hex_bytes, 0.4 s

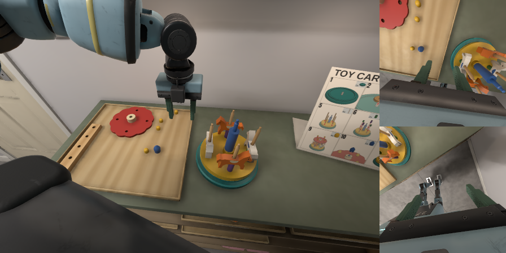R 304 126 6, 0 100 0, 92 0 -39, 110. L -24 304 344, 1 100 0, 99 -1 -11, 52. Base. Head 23 46. Camera 490, 0 72 70, 100 0 0

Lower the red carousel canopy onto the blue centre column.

800800800800800800000A3F3A0A188147F581085D800800800800800
